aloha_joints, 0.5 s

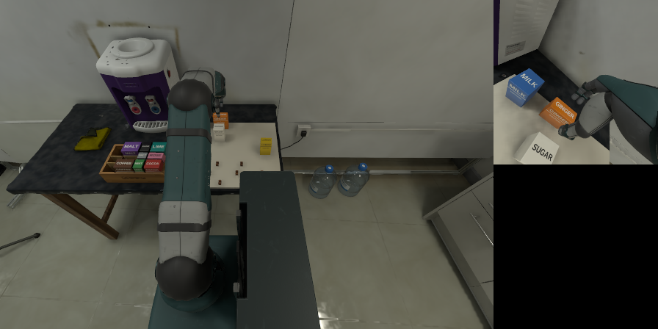R joints 90 51 69 24 0, 73 -726 902, 0 1 -100, -1 -100 -1, 59, tips 15 9 125, 23 84 126, 7 84 125. Torso joints 588. Base. Head -90 52. Camera -60 97 1533, 0 -61 -79, -100 0 0
[1.574, 0.893, 1.198, 0.411, 0.003, 0.62, 0.015, 0.009, 0.125, 0.023, 0.084, 0.126, 0.007, 0.084, 0.125, 0.588, 0.000, 0.000, 0.000, -1.570, 0.909]

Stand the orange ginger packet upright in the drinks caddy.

[1.574, 0.951, 1.106, 0.437, 0.003, 0.60, 0.015, 0.013, 0.125, 0.023, 0.081, 0.126, 0.007, 0.081, 0.125, 0.588, 0.000, 0.000, 0.000, -1.567, 0.909]
